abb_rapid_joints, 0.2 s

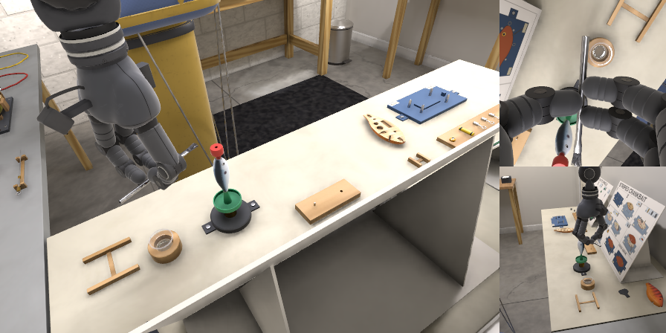R joints 113 36 -126 117 -63 6 -38, 678 -194 196, 1 -1 -100, -91 -42 0, 0, tips 0 -12 159, 15 9 160, -15 8 160. Torso joints 827. Base. Camera 1037 -197 484, -68 30 -66, 48 87 -10
MoveAbsJ [113.2,35.7,-126.1,116.9,-62.6,6.5,-37.9], vmax, fine, tool0;
g_MoveTo 0.0;
Set_thumb [0.0,-12.0,158.6];
Set_index [15.2,8.7,160.0];
Set_middle [-15.2,8.3,160.2];
Set_torso [827.3];
Set_base [0.0,0.0,0.0];

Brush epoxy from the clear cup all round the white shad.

MoveAbsJ [110.9,35.8,-125.6,116.5,-62.6,4.7,-29.6], vmax, fine, tool0;
g_MoveTo 0.5;
Set_thumb [0.0,-6.8,156.7];
Set_index [15.2,0.6,154.9];
Set_middle [-15.2,-0.8,154.3];
